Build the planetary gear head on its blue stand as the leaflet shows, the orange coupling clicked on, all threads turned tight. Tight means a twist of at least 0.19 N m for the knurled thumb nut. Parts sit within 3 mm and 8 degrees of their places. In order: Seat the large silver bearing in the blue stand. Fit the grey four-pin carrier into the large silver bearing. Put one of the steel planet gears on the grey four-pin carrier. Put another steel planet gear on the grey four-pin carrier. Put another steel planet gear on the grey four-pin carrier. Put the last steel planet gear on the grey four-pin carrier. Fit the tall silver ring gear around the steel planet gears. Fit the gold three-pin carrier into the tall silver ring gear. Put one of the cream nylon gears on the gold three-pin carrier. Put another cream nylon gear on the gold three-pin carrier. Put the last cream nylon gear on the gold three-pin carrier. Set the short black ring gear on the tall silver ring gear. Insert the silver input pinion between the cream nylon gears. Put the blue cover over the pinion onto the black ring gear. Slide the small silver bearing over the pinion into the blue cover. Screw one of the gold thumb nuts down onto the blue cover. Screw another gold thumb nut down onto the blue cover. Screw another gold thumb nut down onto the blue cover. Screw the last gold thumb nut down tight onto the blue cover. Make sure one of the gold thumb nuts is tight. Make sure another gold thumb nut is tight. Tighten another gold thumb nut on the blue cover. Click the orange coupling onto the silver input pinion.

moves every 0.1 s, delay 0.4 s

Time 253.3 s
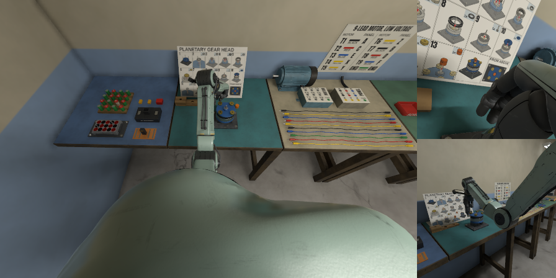C560 R517664411500600500559500580024t519534649i530577650m508577650r487548579e502645308

R495501524m500499499
R472501527
R480500507m500501501
R501501487500498499500
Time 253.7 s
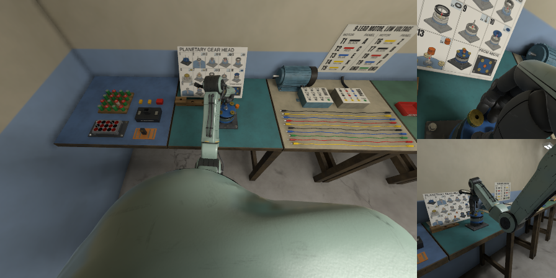C560 R526664407500600501559500581024t520535649i530578650m508578649r487548579e505648305

R509501484500484500500
R506500492500468501500
R502500498500462501500t499503500i500495500m500496500
R500501501500461500500t499505500i500494500m500494500
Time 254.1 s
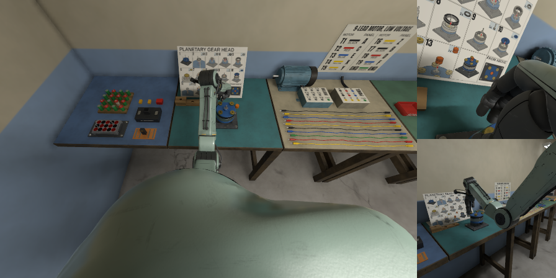C560 R521664410500600499559500581025t519534649i530577650m508579650r487548579e504645308

R500501501501463500500i500499500m500494500
R500501500501477501500t500502500m500494500
Rt500499500m500494500
Rt500500499i500498499m500499499
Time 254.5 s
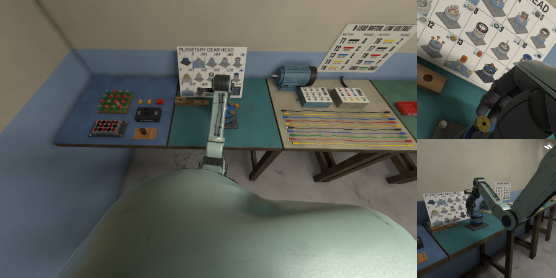C560 R522664408501600499517501599020t520536649i530575651m508576650r487548579e508648303

Rt501513497i499491498m500495497r500500499
Rt503527491i498485495m500489494r500500497
R499500500500502500500t505537484i497481493m499483491r500500496
R499501500500515500500m499484492
